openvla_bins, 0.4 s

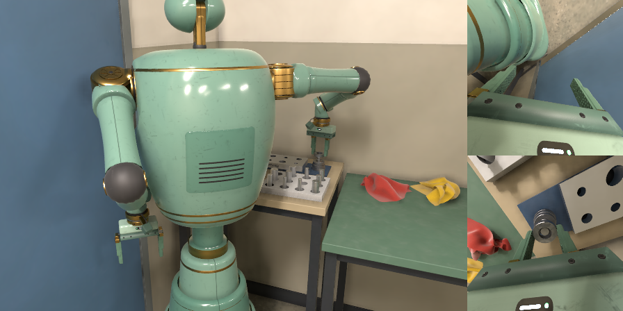R 368 -14 1673, 0 95 31, -83 -17 53, 45. L -286 309 1208, 0 95 31, -95 10 -29, 110. Base. Camera 1448, 0 -95 -31

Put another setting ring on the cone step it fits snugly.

128 143 133 128 128 128 81 128 128 128 128 128 128 255 128 128 128
